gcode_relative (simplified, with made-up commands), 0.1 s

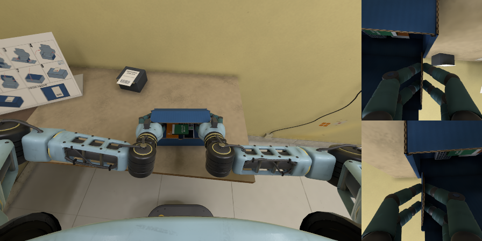R 449 -103 128, 88 -2 -47, 5 100 4, 0, tips 19 -4 129, 19 9 129, -19 7 129, -19 -5 128. L 447 103 128, 88 2 -48, -5 100 -4, 0, tips 18 6 131, 19 -6 130, -19 -7 130, -19 6 130. Base. Head 0 56. Camera 122 0 602, 56 0 -83, 0 -100 0

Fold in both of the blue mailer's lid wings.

T1 G91 G1 X-2.6 Y0.0 Z-6.2 A-0.1 B-3.3 C-0.1 S0.0
T1 M100 (thumb) 0.0 -1.5 1.6
T1 M100 (index) 0.0 3.4 3.2
T1 M100 (middle) 0.0 3.0 3.3
T1 M100 (ring) 0.0 -3.0 3.2
T2 G91 G1 X-2.6 Y-0.1 Z-6.4 A0.1 B-3.5 C0.1 S0.0
